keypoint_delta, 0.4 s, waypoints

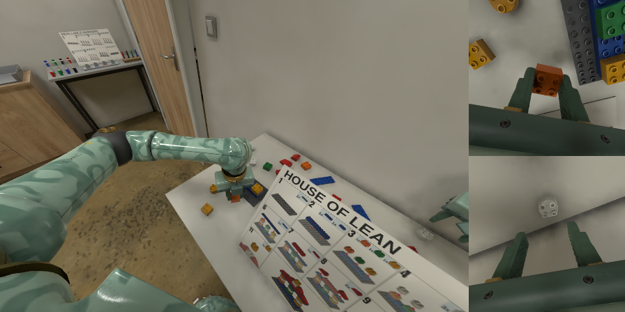R 601 452 162, 22 97 12, -50 0 87, 52. L 1 480 281, 1 100 1, 98 -1 20, 31. Base. Camera 1302, 0 71 70, 100 0 0

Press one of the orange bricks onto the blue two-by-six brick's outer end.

R500500500 L499480564466502497530500500
